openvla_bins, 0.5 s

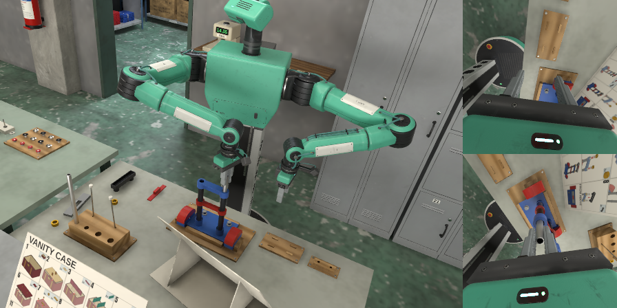R -20 97 1364, -11 83 55, -68 35 -65, 15. L 198 156 1439, -11 82 56, -45 45 -77, 60. Base. Camera 1141, 10 -83 -55

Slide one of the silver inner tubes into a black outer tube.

127 135 132 128 128 128 0 128 128 128 128 128 128 139 128 128 128
